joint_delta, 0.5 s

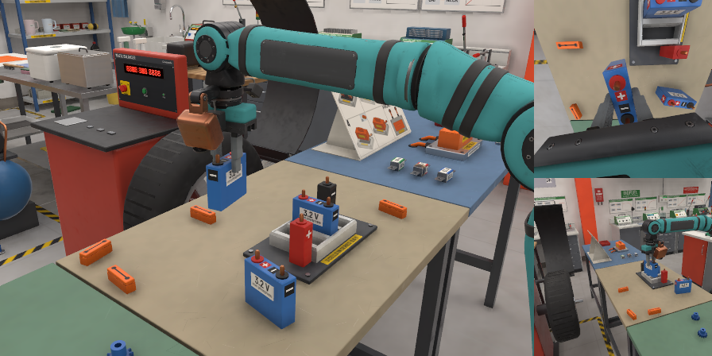R joints -17 8 79 0 93 -100, 708 194 207, 0 0 -100, -89 -45 0, 32. Camera -43 648 528, 75 -55 -37, -59 -81 0

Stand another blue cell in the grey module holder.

R549448560501494957468
